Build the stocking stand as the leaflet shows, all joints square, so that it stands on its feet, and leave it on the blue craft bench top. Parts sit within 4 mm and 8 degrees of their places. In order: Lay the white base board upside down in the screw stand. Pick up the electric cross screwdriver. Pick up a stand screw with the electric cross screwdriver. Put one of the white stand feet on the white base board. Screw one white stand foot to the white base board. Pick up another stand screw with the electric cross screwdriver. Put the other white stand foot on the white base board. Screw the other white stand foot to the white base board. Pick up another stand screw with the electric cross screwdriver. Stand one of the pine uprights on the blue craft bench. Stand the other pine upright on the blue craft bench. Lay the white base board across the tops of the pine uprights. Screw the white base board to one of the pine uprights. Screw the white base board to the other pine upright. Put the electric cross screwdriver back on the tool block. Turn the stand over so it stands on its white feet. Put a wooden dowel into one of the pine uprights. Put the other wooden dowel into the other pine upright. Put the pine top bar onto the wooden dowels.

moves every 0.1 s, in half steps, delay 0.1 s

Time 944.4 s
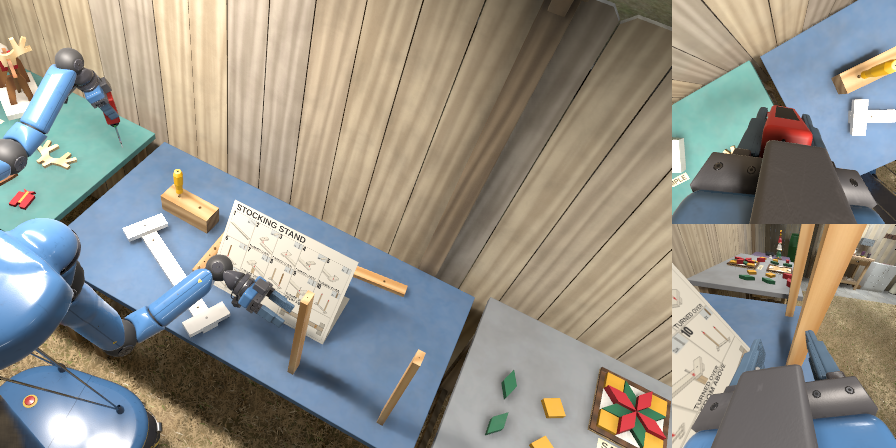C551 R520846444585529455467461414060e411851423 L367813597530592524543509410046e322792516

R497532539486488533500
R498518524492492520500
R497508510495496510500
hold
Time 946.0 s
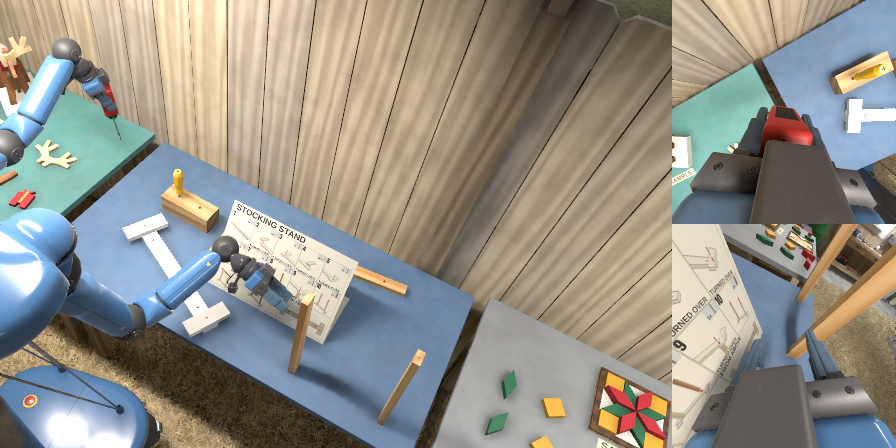C551 R519841452580542458484447417060e415839427 L367802597531592524543509410046e322779516

R500460500e501460502 L499458498e500460500
R500462500e501460502 L497458499e500460500
R499458498e501460502 L497456499e500460500
R499460498e500460500 L499458498e500460500
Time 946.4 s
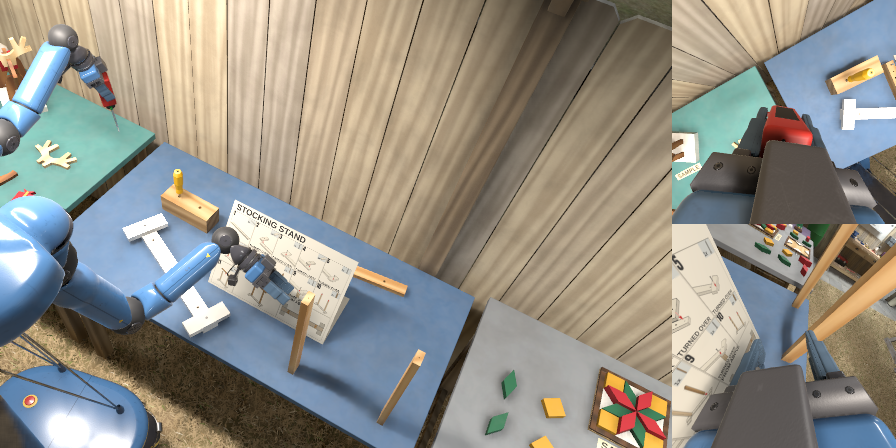C551 R519831452580542458484447417060e415830427 L367792597530592524543509410046e322770516

R499460498e500460500 L499458498e500460500
R499460498e500460500 L499458498e500460500
R499460498e501460502 L499456498e500460500
R500462500e501460502 L499458498e500460500
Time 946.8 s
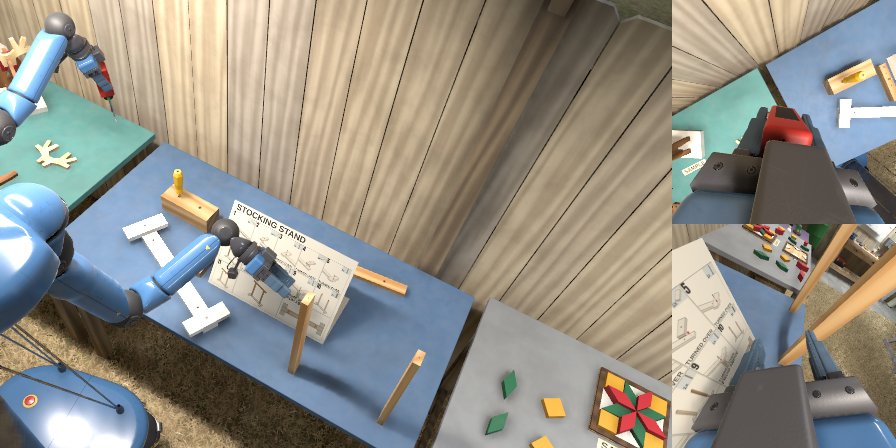C551 R519823452580542458484447417060e415821427 L367783597530592524543509410046e322762516

R500460500e501460502 L499458498e500460500
R499458498e501460502 L499458498e500460500
R499458498e500460500 L499456498e500458500
R499460498e500460500 L499458498e500460500
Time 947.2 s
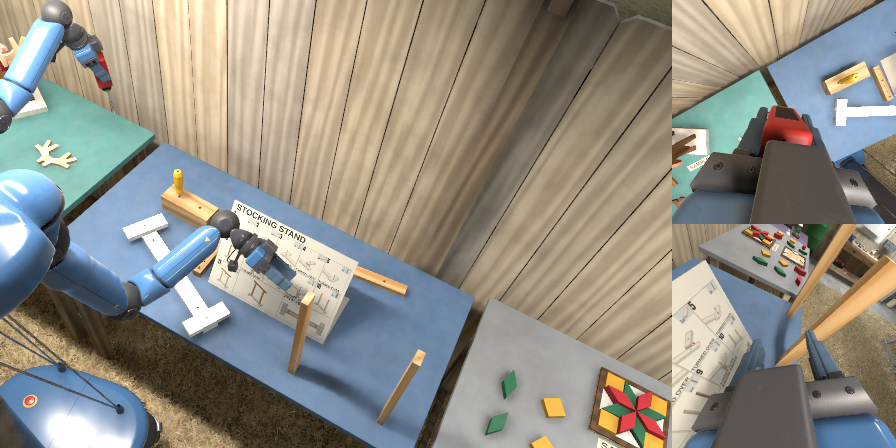C551 R519814452580542458484447417060e415812427 L367774597530592524543509410046e322753516

R499460498e500460500 L499458498e500460500
R499460498e500460500 L499458498e500460500
R499460498e500460500 L499456498e500458500
R499460498e501460502 L499456498e500458500
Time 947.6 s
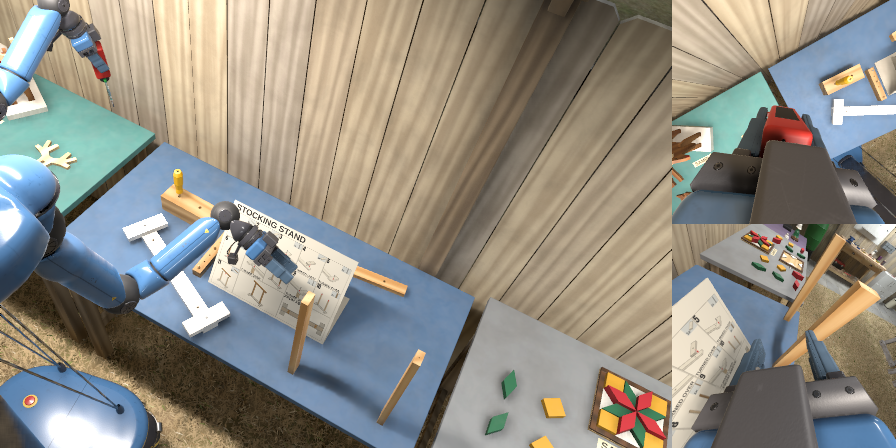C551 R519805452580542458484447417060e415803427 L367766597530592524543509410046e322744516

R499464498e500460500 L499460498e500462500
R499470498e499460498 L499468498e499466498
R499480498e499470498 L499480498e499476498
L499490498
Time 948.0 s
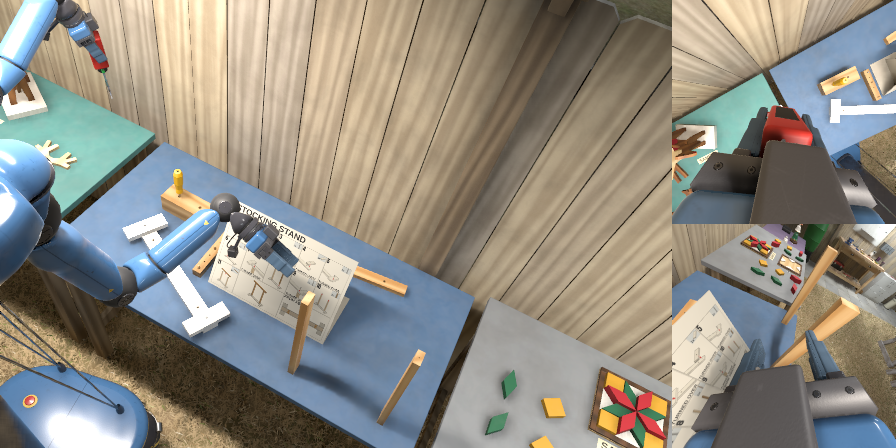C551 R519798452580542458484447417060e414795426 L367758597530592524543509410046e322737516

hold
L500494500
hold
hold
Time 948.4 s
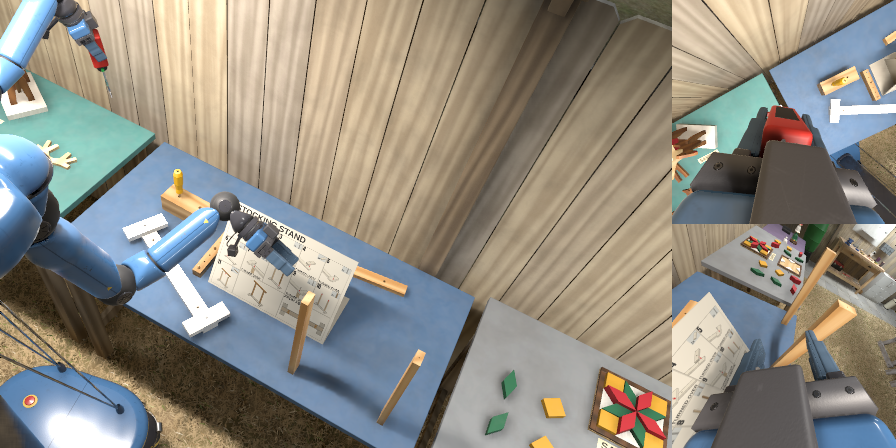C551 R519797452580542458484447417060e414795426 L367758597530592524543509410046e322737516

R489502504496496506517
R476510511491492512500
R456524524483484519500
R438536535474476528500
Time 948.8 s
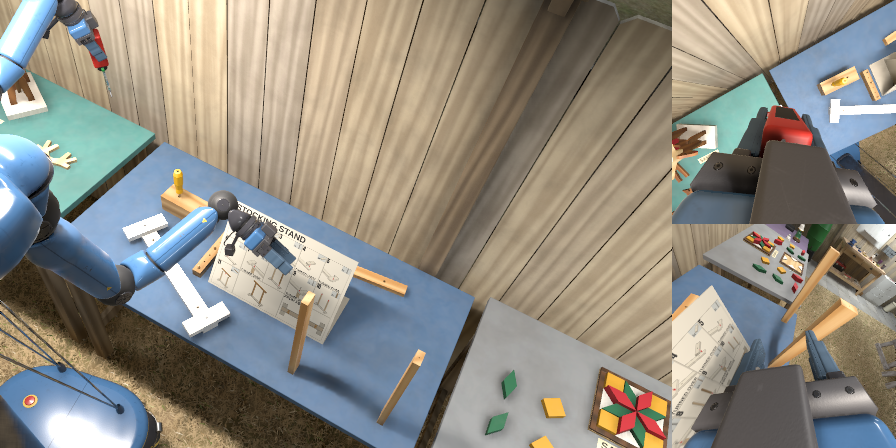C551 R516799454579545459491442419071e412796426 L367758597530592524543509410046e322737516

R425548541470470534500
R421554547470470534500
R419560548470470534500
R420564549468468537500
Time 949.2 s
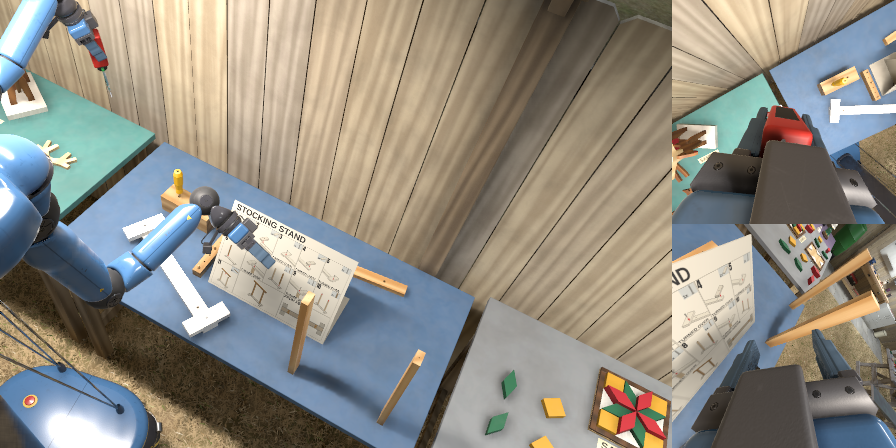C551 R499810464575556465524427436077e405797424 L367758597530592524543509410046e322737516

R418568550468468537500
R417572548470468534500
R417572546470468534500
R418572544470468534500
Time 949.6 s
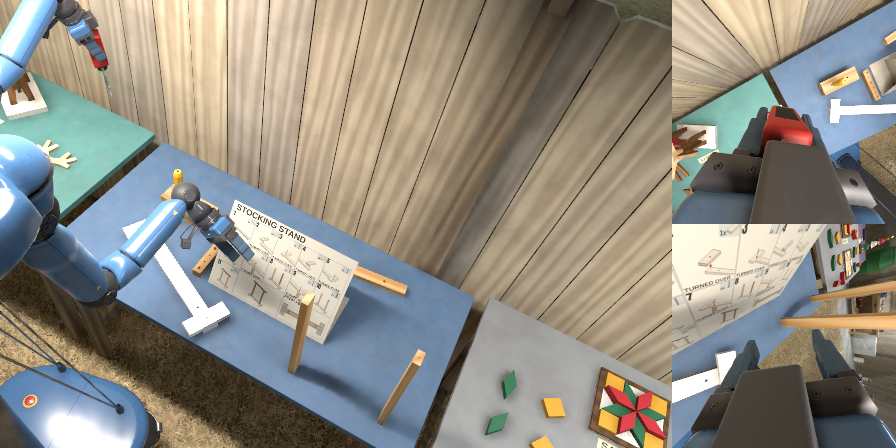C551 R481826475567566467557425465077e402797425 L367758597530592524543509410046e322737516

R419572541470468534500
R420572537470466534500
R421570534470466534500
R424568531472466535500
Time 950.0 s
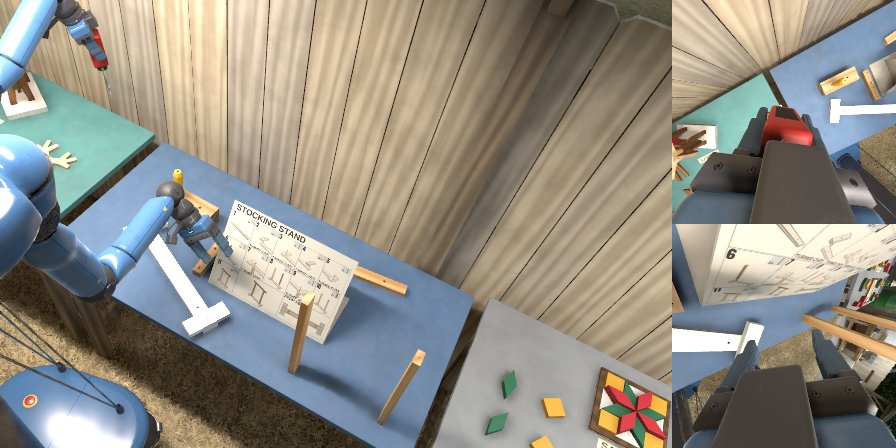C551 R463842484558574466579439500077e401797429 L367758597530592524543509410046e322737516

R425566529474466535500
R426566526474466535500
R430562523475464537500
R431560520477464538500
